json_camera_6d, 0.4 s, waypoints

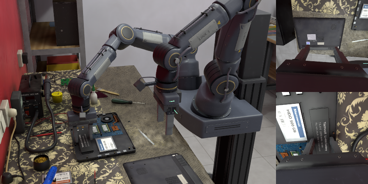R -222 187 1345, 0 91 41, -95 12 -27, 47. L 84 101 1037, -1 91 41, -24 -40 89, 76. Base. Camera 747, 1 -91 -41
{"right": {"position": [-0.222, 0.187, 1.345], "rotation": [0.302, 0.388, -0.871, -0.953, 0.125, -0.274], "gripper": 0.047}, "left": {"position": [0.084, 0.101, 1.037], "rotation": [-0.972, 0.087, -0.219, -0.235, -0.397, 0.887], "gripper": 0.076}, "base": [0.000, 0.000, 0.000]}

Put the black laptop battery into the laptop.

{"right": {"position": [-0.223, 0.200, 1.351], "rotation": [0.300, 0.386, -0.872, -0.954, 0.118, -0.276], "gripper": 0.037}, "left": {"position": [0.084, 0.101, 1.037], "rotation": [-0.972, 0.087, -0.219, -0.235, -0.396, 0.888], "gripper": 0.076}, "base": [0.000, 0.000, 0.000]}
